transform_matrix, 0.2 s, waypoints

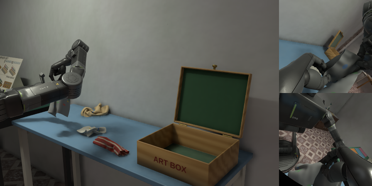R 484 -33 288, -10 10 -99, -70 70 14, 0, tips 18 47 121, 23 59 125, 6 56 124, -10 43 56, -22 42 51. L 511 -7 190, -52 -84 -14, -85 52 0, 0, tips 17 -43 122, 24 -57 125, 6 -54 124, -10 -43 56, -22 -42 51. Base. Camera -424 -1361 615, 75 62 -25, 64 -77 -1
right matrix: -0.706 -0.701 -0.098 0.484 -0.708 0.699 0.100 -0.033 -0.002 0.140 -0.990 0.288; gripper: 0.000; thumb: 0.018 0.047 0.121; index: 0.023 0.059 0.125; middle: 0.006 0.056 0.124; ring: -0.010 0.043 0.056; little: -0.022 0.042 0.051
left matrix: -0.073 -0.851 -0.519 0.511 -0.120 0.525 -0.843 -0.007 0.990 0.000 -0.141 0.190; gripper: 0.000; thumb: 0.017 -0.043 0.122; index: 0.024 -0.057 0.125; middle: 0.006 -0.054 0.124; ring: -0.010 -0.043 0.056; little: -0.022 -0.042 0.051
base: 0.000 0.000 0.000

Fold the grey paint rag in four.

right matrix: -0.709 -0.698 -0.098 0.484 -0.705 0.702 0.101 -0.033 -0.002 0.141 -0.990 0.288; thumb: 0.017 0.057 0.117; index: 0.023 0.051 0.121; middle: 0.006 0.050 0.121; ring: -0.010 0.042 0.056; little: -0.021 0.041 0.052
left matrix: -0.075 -0.852 -0.518 0.511 -0.121 0.523 -0.844 -0.007 0.990 0.000 -0.143 0.190; thumb: 0.017 -0.058 0.116; index: 0.022 -0.047 0.122; middle: 0.005 -0.047 0.121; ring: -0.010 -0.044 0.056; little: -0.021 -0.041 0.051
